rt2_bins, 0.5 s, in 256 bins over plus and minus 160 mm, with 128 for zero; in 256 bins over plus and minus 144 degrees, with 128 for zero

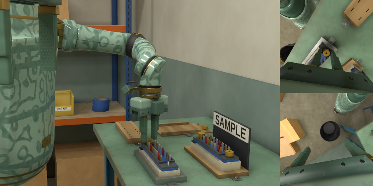R 341 -482 337, 0 0 -100, 0 100 0, 110. L 414 136 62, -1 0 -100, 66 75 0, 30. Base. Camera 528 -878 384, -14 97 -18, 99 14 1

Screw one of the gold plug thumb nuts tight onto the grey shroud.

0 128 128 128 128 128 128 0 128 128 128 128 128 128 255 128 128 128
